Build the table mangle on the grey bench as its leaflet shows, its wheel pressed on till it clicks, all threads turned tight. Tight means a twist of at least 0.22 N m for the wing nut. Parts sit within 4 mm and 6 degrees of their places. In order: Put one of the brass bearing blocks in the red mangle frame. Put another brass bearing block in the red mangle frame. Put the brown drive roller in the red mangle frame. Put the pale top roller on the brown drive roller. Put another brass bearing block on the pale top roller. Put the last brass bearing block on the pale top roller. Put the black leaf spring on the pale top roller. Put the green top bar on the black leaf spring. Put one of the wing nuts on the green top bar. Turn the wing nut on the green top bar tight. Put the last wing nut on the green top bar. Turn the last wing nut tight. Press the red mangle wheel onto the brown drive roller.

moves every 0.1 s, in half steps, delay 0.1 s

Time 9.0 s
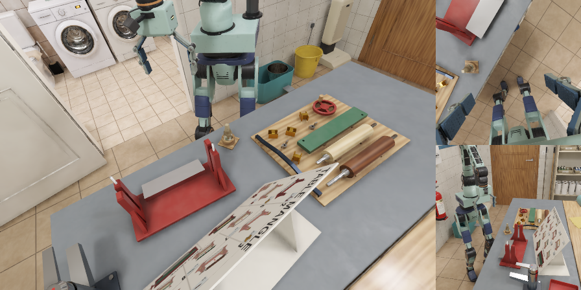C549 R455584400500600500402500522138e479466470

hold
B501499502
B502496507
B504491514
B507486521
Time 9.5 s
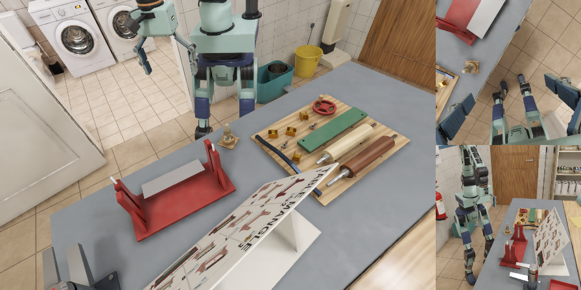C549 R456584399500600500402500520138e478466469

B510482528
B511479534
B513476540
B515473544
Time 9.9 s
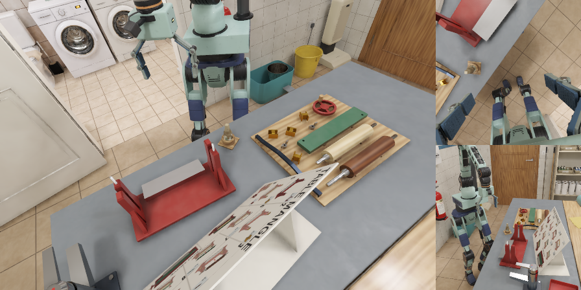C549 R456584393500600500401500510138e471466465

B517470549
B518468552
B519466555
B520465558
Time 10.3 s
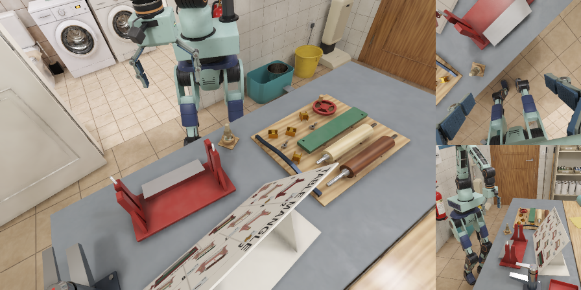C549 R459584383500600500400500494138e462466457

B521464559
B521464559
B520464558
B520465557
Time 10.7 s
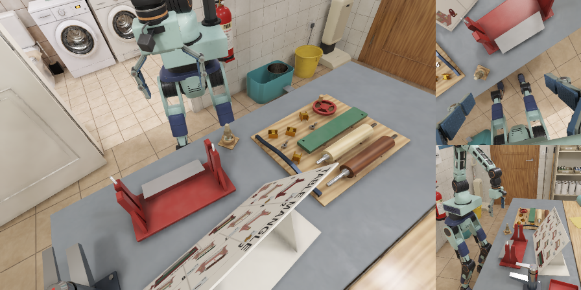C549 R463584373500600500403500476138e453466446

B519466555
B518468552
B516471548
B515473544
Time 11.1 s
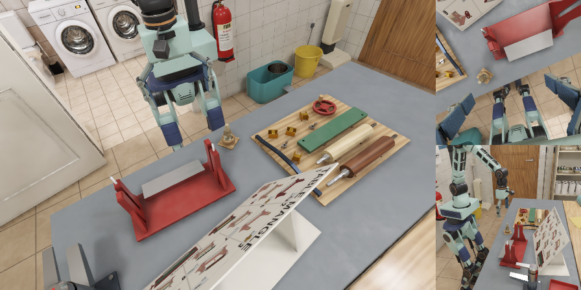C549 R469584364500600500408500461138e447466435

B513476540
B511479534
B509483527
B507487521
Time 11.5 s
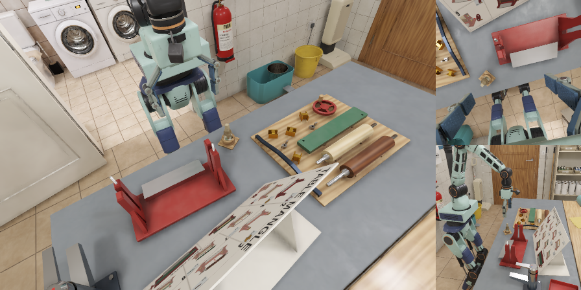C549 R473584359500600500413500451138e444466427

B505491514
B502496507
hold
hold
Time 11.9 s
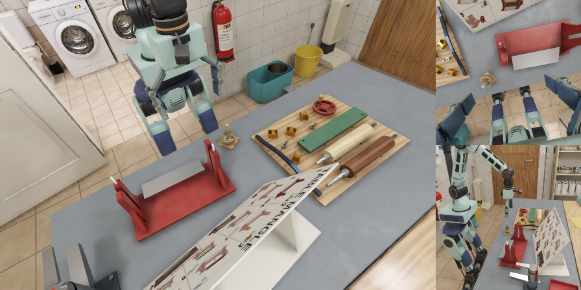C549 R475584358500600500414500449138e444466425

hold
hold
R520502498501508502460
R542502498503516501460
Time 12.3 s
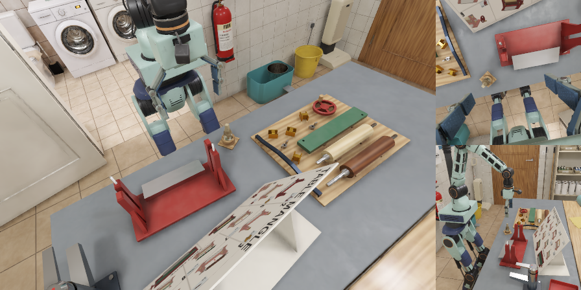C549 R476584358499600501413500451137e445466425

R562506496504524500460
R572508495505532502460
R577510495505534502460
R577514495505534502460
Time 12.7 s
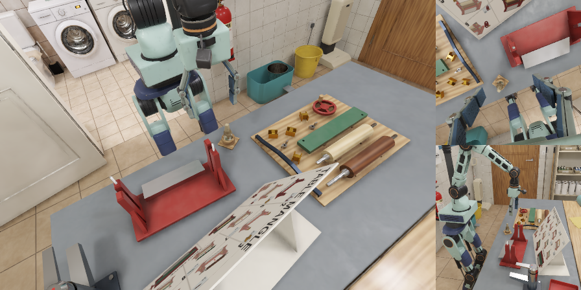C549 R491585357499600505404500472087e451470417

R581520495504534500460
R590526494504532500473
R592534493506532499500
R589540493505534497500
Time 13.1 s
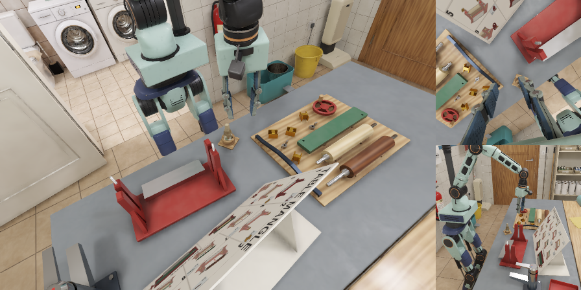C549 R510591356499600509400499497046e462477408

R583546494504534498500
R582552496504534498500
R581558495505532497500
R580562493505532497500
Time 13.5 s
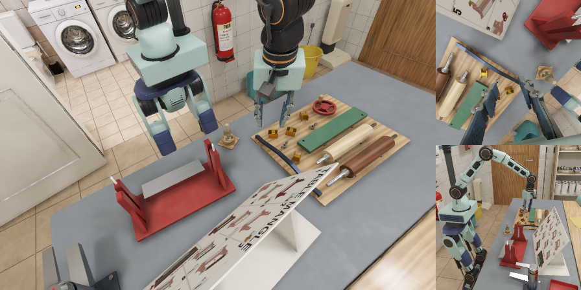C549 R529602355502599513403499522046e475489400

R576566493504532495500
R571568496503530496500
R556566495501524497500
R541562496501516497500
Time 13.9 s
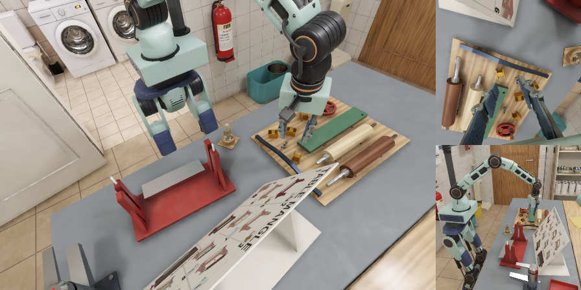C549 R544617354506599516410499543046e486502395

R521550498501508497500
R509538500
R503520501
hold
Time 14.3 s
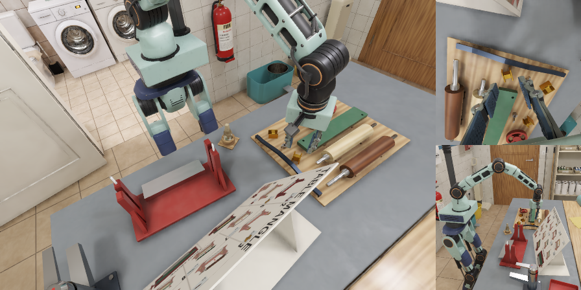C549 R547626353507598516411499546046e489508393

hold
R499516498499502498492
R500532500
R498536501
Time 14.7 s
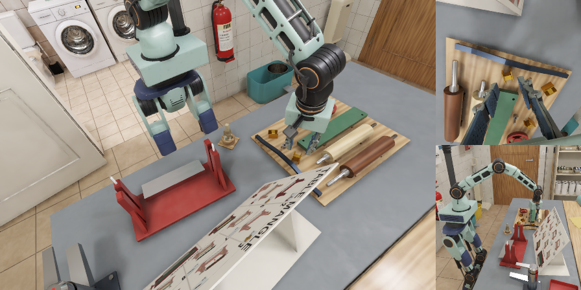C549 R547629353508598516412500547038e489509392

R500530500
R500528500
R500526500
R500522500
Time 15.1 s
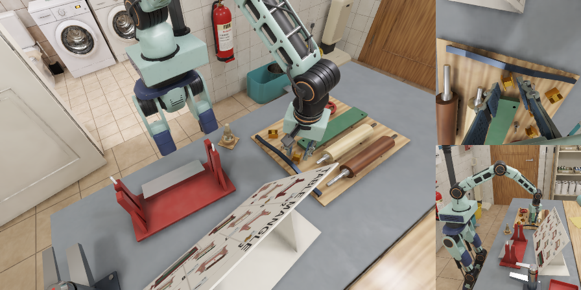C549 R547635353508598516412500547038e490513391

R501520502
R500512500
R500504500
hold
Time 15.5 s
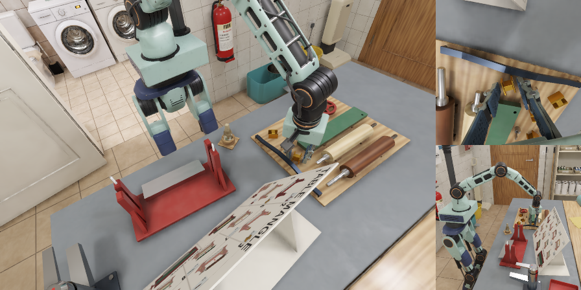C549 R547638354508598516412500547038e491515390

R500500500500500500462
hold
hold
hold
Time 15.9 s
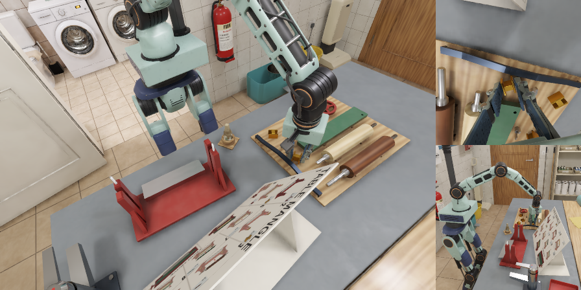C549 R547638354508598516412500547025e491515390

hold
hold
hold
hold
R500484500
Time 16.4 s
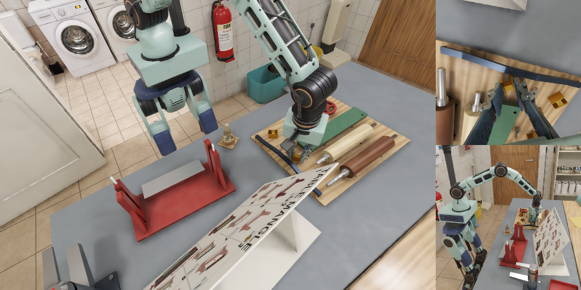C549 R547638354508598516412500547024e491515390

R500464500
R497440499
R492426498
R477414492500496500500
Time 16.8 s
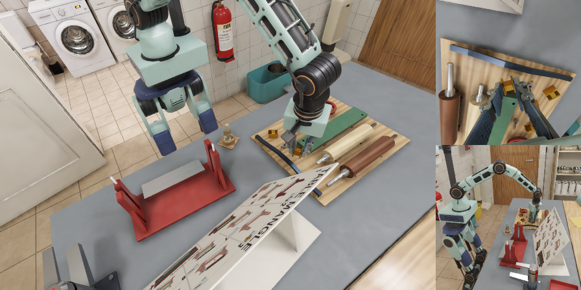C549 R546627353509598515412501547024e488507393

R458410486501490502500
R439416481501486502500
R429428477501482502500
R424432473503482501500
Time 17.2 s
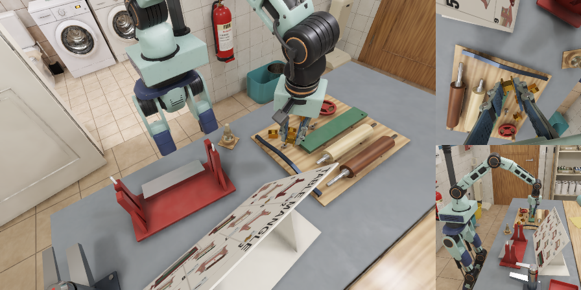C549 R534608349507599516407501538024e479495395

R421432472503482501500
R419436473501482502500
R418440474499482503500e449470503
R416446471500480500500e448474501
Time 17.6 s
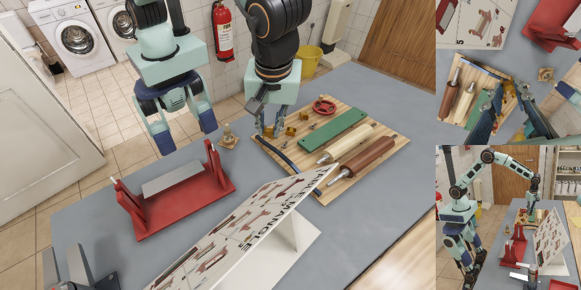C549 R516594344504598517403500525024e467487397

R409452467500480500500
R405464467501478502500
R403474468501476502500
R402482467501476502500
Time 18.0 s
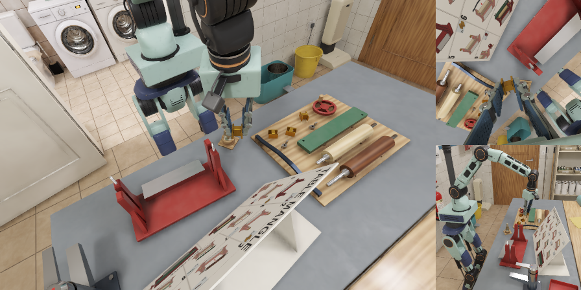C549 R496585336502598517400501508024e457483397

R400488466501478502500
R400492466500478500500
R401496465500476500500
R401496465499476503500
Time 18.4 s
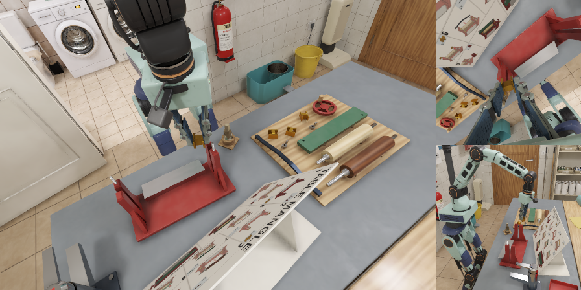C549 R474584329499598518401501490024e449483394

R400498466499478503500
R400500467500478500500
R400500466500476500500
R400500466498476501500
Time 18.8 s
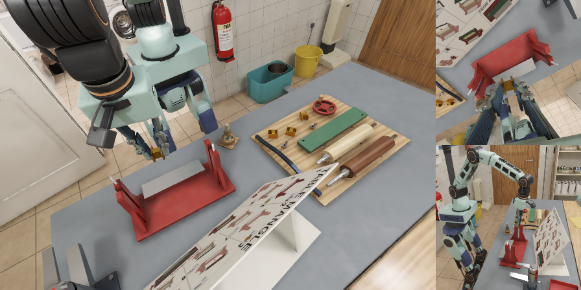C549 R451583321496598517404501472024e441485391

R402502467499478503500
R409508470501478502500
R421516472500480500500
R447524481498486501500
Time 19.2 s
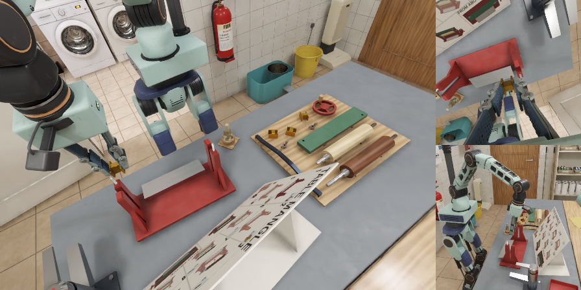C549 R431585315493598517410501457024e433489387

R475526491
R492516498
hold
hold
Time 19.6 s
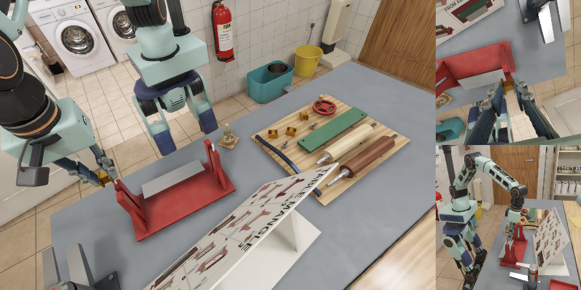C549 R428589313492598516411500455024e432491385

hold
R502520499
R503542501
R501546502
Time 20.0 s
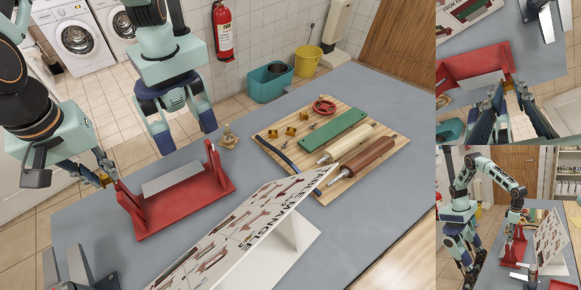C549 R428593314492598516411500455024e432492384

R500538500
R502528499
R503528501
R501538502
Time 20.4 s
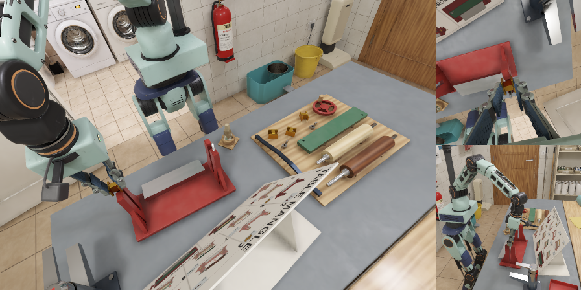C549 R428601314492598516411500455024e432494382

R500550500e491520484
R499560498
R500564500
R500564500
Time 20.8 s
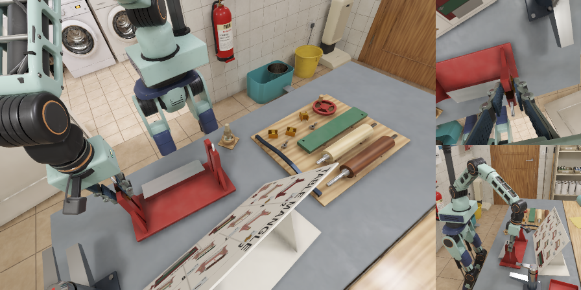C549 R428614314492598516411500455024e431500378

R500564500
R500560500
R500552500
R500538500
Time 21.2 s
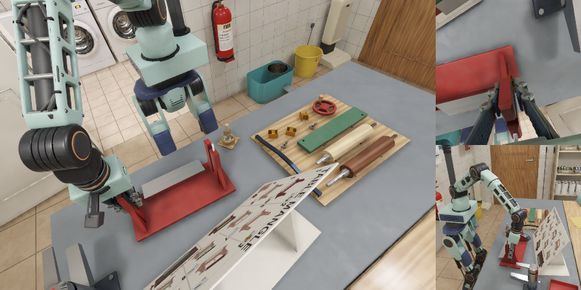C549 R428627314492598516411500455024e431506373

R500526500
R501514502
hold
hold
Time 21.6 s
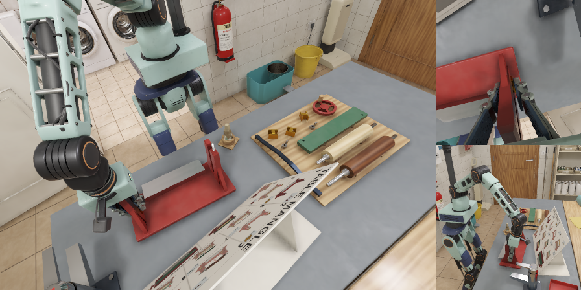C549 R428630314492598516411500455024e431508372

R500502500500500500510
R500502500500500500507
hold
hold
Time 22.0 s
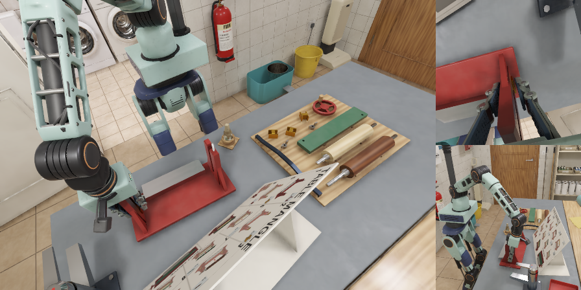C549 R428631314492598516411500455031e432508372

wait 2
R500472500
R500444500
R500416500
R500402500
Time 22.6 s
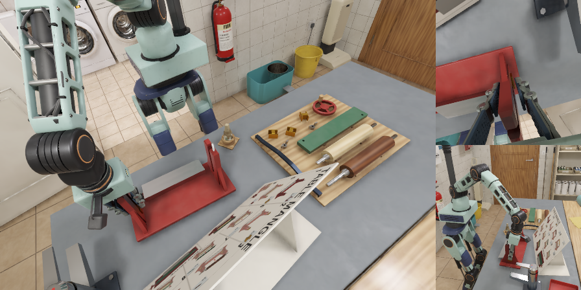C549 R428622314492598516411500455031e432502376

R500394500
R500394500
R500392500
R506396503502500499515
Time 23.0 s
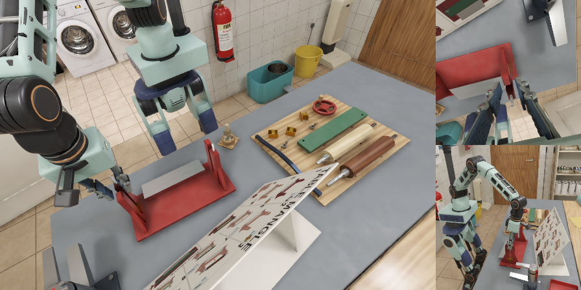C549 R428599314492599515411499455031e432492384

R535426522503492501500
R567458543505482502500
R587480555505476502500
R590492556504476503500
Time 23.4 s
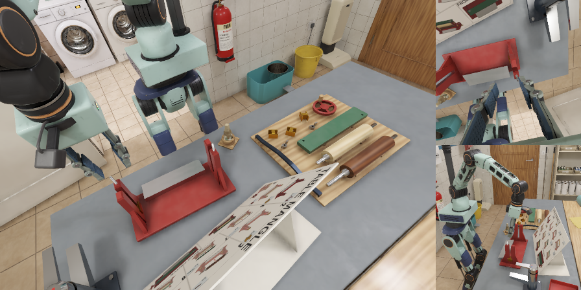C549 R438585320490598516415500447046e437484392

R589496559505476504500
R593498559504476503500
R593500559504476503500
R588500557505476502500
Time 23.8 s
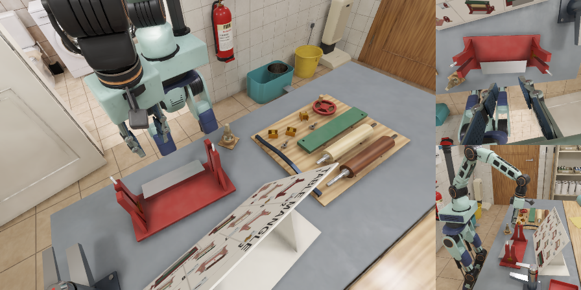C549 R458584333485598515427499432046e445479399

R590502556505476502500
R591506558504476503500e528496514
R591508560504476503500
R591510558504476503500
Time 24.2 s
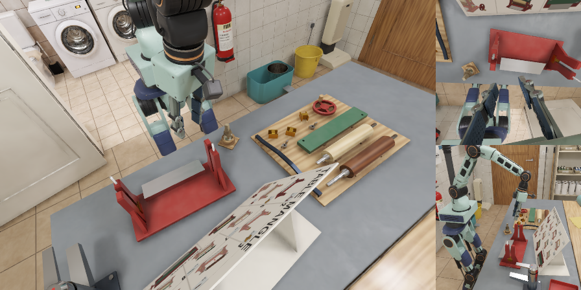C549 R478585346479597515441500419046e452478403

R588516557502476504500
R588524557502476504500
R587532555504478503500
R585540552504478503500
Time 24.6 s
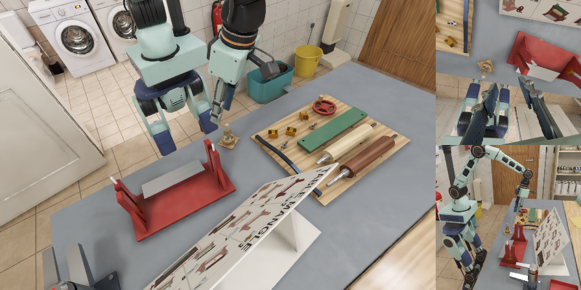C549 R498589358474596512457500410046e462480403

R579550548501480502500
R577556549501480502500
R574560549501480502500
R575564546501482502500
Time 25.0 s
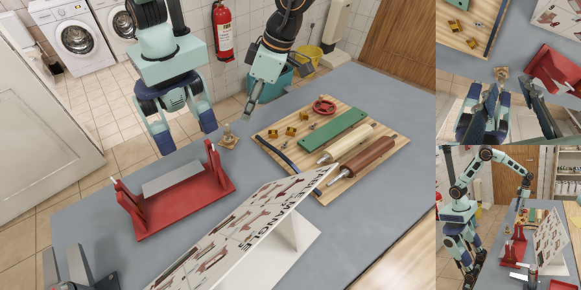C549 R515600369470595509472500404046e475488401

R572564545501480502500
R569564544501480502500
R559568538500484500500
R546568530500488500500
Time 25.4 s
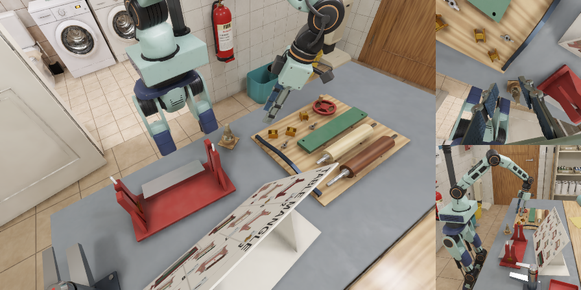C549 R531614379466594505486500401046e489499401

R527558517500492500500
R511540508e513526491
R503520501
hold
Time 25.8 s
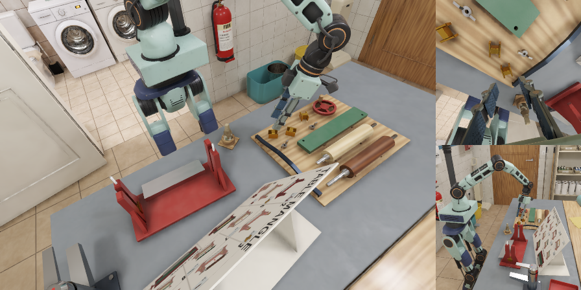C549 R536626382465594504490500400046e494506400

R500500500
hold
R500502500500500500492
R500516500
